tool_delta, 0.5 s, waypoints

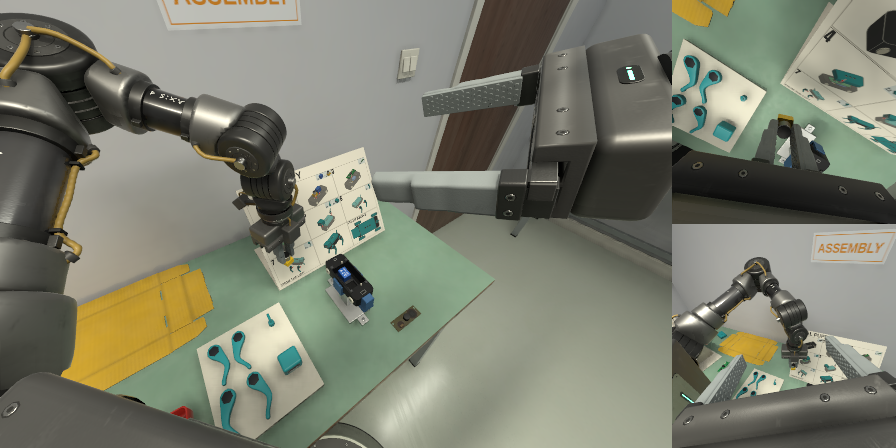R 67 81 189, -80 31 51, 47 -20 86, 110. L -119 432 358, -1 100 1, 57 0 82, 18. Base. Camera 606, 0 68 73, 100 0 0

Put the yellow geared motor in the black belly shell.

R500500500 L366556505500500537491 B500500500
